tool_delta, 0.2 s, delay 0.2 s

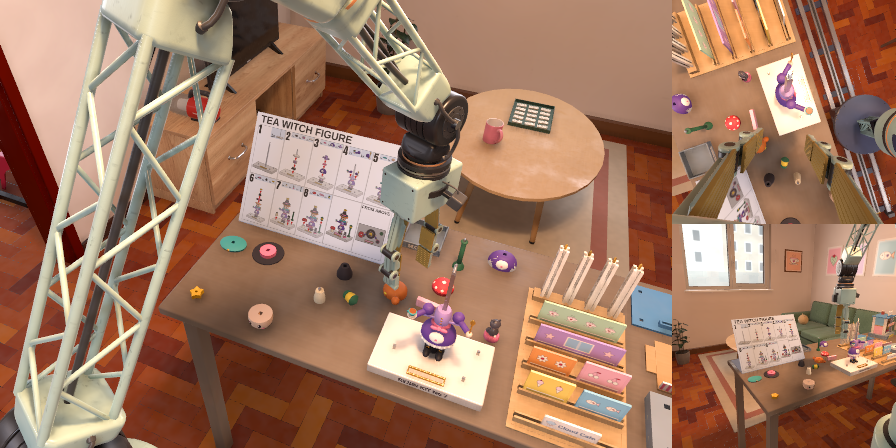R 165 742 720, 1 100 -2, -76 0 -65, 82. Camera 956, 2 66 75, 100 -3 0

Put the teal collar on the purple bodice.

R403523526500498489500
